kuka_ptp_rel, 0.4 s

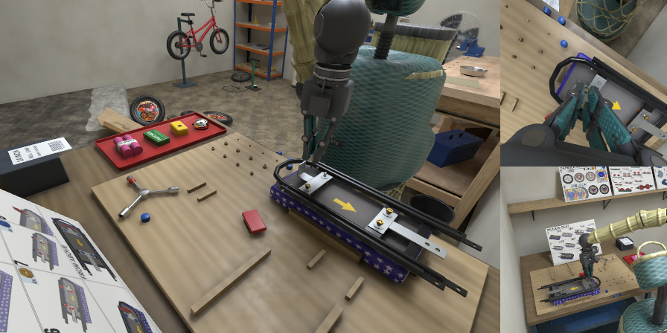R joints 153 4 53 103 -26 -65 42, 559 157 141, 0 -1 -100, -33 94 0, 9. Torso joints 404. Camera 978 428 415, -55 -62 -56, -77 64 5

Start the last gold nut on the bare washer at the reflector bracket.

PTP_REL {A1 -2.03, A2 -2.28, A3 1.08, A4 -0.03, A5 -0.82, A6 2.04, A7 0.17}
GRIP(7.3)
